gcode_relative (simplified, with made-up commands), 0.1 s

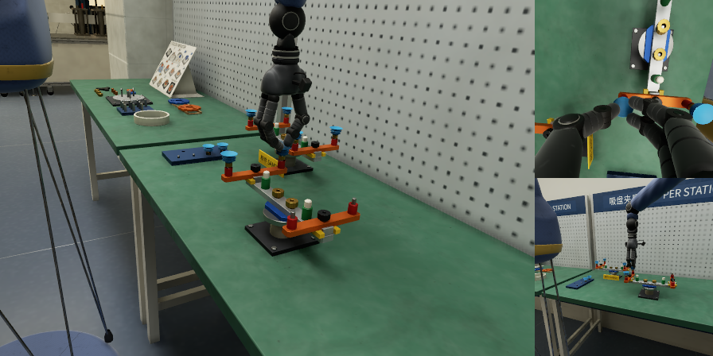R 629 -279 176, 4 -1 -100, -100 -3 -4, 11, tips 0 -18 176, 15 17 178, -15 15 178. Base. Camera 152 -1046 446, 46 80 -38, 88 -48 6

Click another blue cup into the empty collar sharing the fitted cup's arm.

G91 G1 X-0.2 Y-0.2 Z2.1 A0.0 B0.0 C0.0 S0.0
M100 (thumb) 0.0 -1.6 0.7
